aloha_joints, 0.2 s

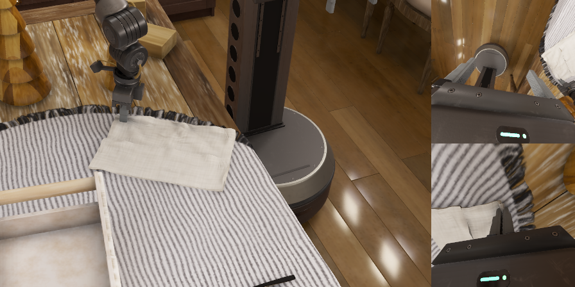R joints 73 95 -92 113 -77 -11 48, 264 -615 15, -6 -11 -99, -87 50 0, 2. L joints 141 -15 -113 80 -60 55 -171, 448 -89 352, 0 0 -100, 0 -100 0, 110. Torso joints 655. Camera 1446 -900 1037, -66 31 -68, 40 92 3
[2.460, -0.257, -1.979, 1.389, -1.048, 0.957, -2.985, 1.00, 1.276, 1.658, -1.614, 1.971, -1.340, -0.193, 0.831, 0.02, 0.655]

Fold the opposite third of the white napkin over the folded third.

[2.458, -0.254, -1.977, 1.394, -1.048, 0.953, -2.983, 1.00, 1.300, 1.707, -1.548, 2.015, -1.372, -0.186, 0.835, 0.00, 0.656]
